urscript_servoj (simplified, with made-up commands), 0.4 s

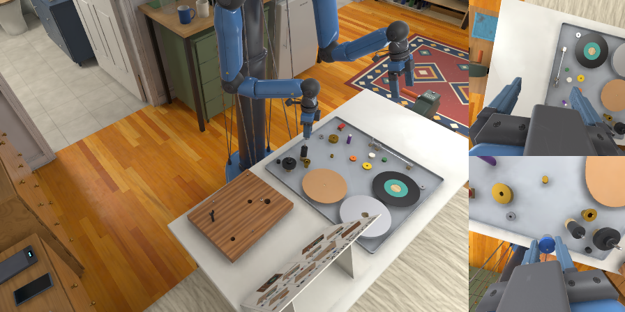R joints -33 -9 111 0 -100 -1, 342 -45 107, 5 3 -100, 56 -83 0, 32. L joints 6 10 122 0 -108 0, 524 260 284, 38 4 -92, 10 -99 0, 94. Torso joints 817. Base. Camera 1046 -868 1109, -58 36 -73, 59 81 -6
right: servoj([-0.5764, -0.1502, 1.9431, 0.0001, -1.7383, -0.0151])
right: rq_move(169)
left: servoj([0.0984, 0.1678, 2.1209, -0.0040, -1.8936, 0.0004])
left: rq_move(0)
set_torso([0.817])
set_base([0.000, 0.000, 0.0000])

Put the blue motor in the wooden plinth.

right: servoj([-0.3492, -0.1289, 2.1279, 0.0140, -1.9403, -0.2042])
right: rq_move(196)
